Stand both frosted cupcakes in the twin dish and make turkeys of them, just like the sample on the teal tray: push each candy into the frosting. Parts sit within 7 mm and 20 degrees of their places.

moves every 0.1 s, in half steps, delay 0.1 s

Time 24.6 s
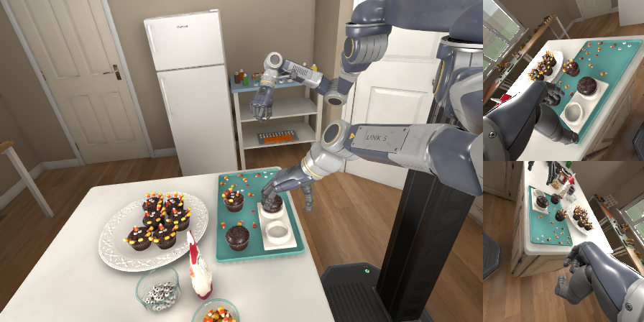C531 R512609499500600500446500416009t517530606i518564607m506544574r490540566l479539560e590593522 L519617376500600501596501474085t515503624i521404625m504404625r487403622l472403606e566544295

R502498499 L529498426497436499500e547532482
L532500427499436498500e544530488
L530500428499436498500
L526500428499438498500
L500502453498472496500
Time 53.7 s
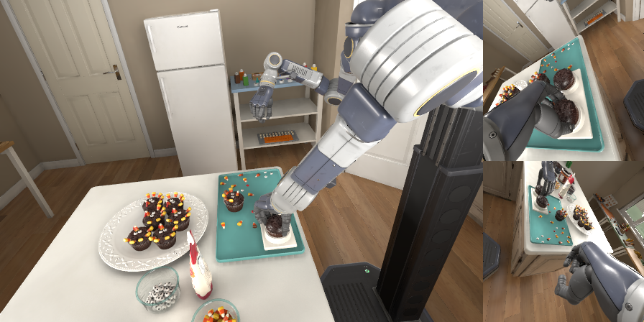C531 R512609499500600500446500416009t517530606i518564607m506544574r490540566l479539560e591593522 L510634380500600500539500408041t515482625i521426626m504427626r488432622l472431609e541520318

Le508514485
Le510514484
Le509514486
Le509514486
Le509514486
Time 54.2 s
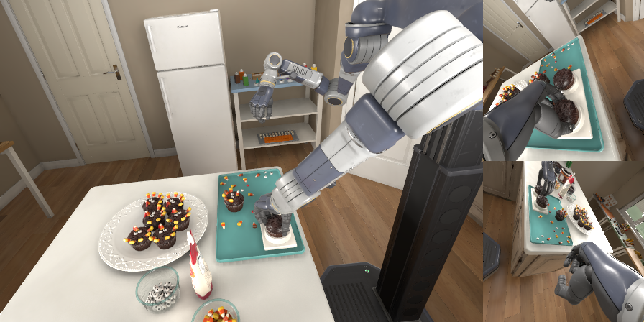C531 R512609499500600500446500416009t517530606i518564607m506544574r490540566l479539560e591593522 L510634380500600501539501408041t515482625i521426626m504427626r487432622l472431609e543523313

Le509514486
L504500498e509516486
Le510518485
Le510518485
Le515522481
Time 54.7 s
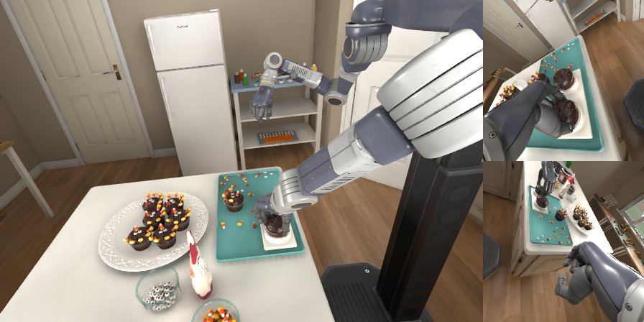C531 R512609499500600500446500416009t517530606i518564607m506544574r490540566l479539560e591593522 L510635380500600501539501408041t515482625i521426626m504427626r487432622l472431609e546527310

Le517528480
L501500497498500501500e518528479
Le518532482
R501500493501500502500 Lt500497500i500501500m500499500r500499500l500499500e519530481
R496506479503498505500 L502498499t500505500i500493500m500492500r500490501l500489501
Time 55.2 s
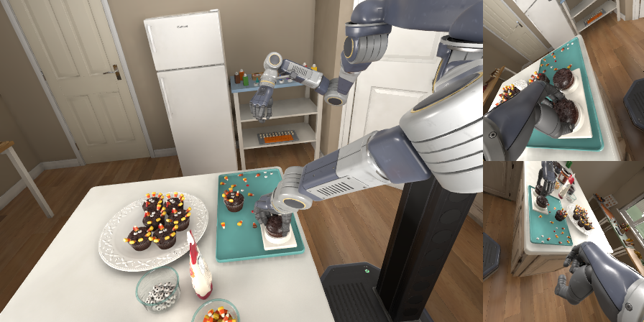C531 R512609499500600500446500416009t517530606i518564607m506544574r490540566l479539560e591593522 L510635380500600500539500408041t515482625i521426626m504427626r487432622l472431609e551535304

R492512459508494511500 Lt500515500i500483500m500482500r500481501l499479499
R486518439511492517500 L502498499t500518499i500481499m500480499r500476500l499478498
R480526423511490521500 L502498499t500515499i500485499r500482499l501486497
R477532408513488525500 Li500493499m500493500r500490499
R477534399514488527500e499532455 Lr500496499l501496498
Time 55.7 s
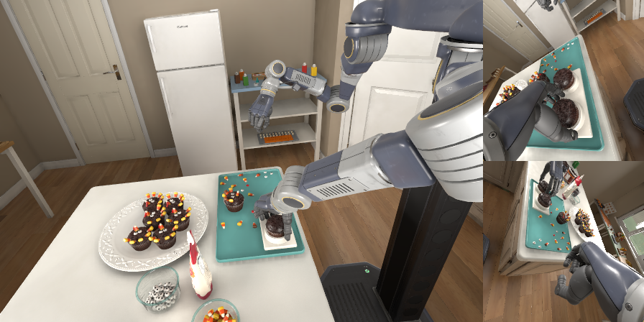C531 R506615482483598509453500412009t517530606i518564607m506544574r490540566l479539560e590600513 L510634380500600500539500408081t515501624i521404625m504405625r487406622l472407608e551535304

R475534396514488527500
R475536396512488528500 L503498501
R473538397511488530500 L503496501l500500501
R474538398511488530500
R474540398510488528500 Ll500500501
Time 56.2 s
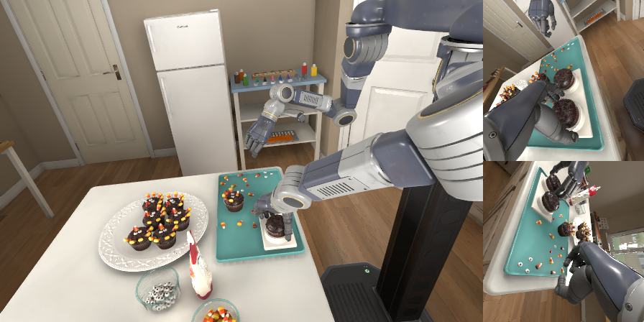C531 R498625454457589517463500407009t517530606i518564607m506544574r490540566l479539560e591609499 L510634380500600500539500408083t515502624i521404625m504404626r487404622l472404607e551534304

R475542400510486528500 L502494499
R476546407510488528500 L502486499
R480550418508490528500 L503476501l500499500
R484550434505490522500 L503466501l501501501
R489546458503492514500 L503456494l500501501
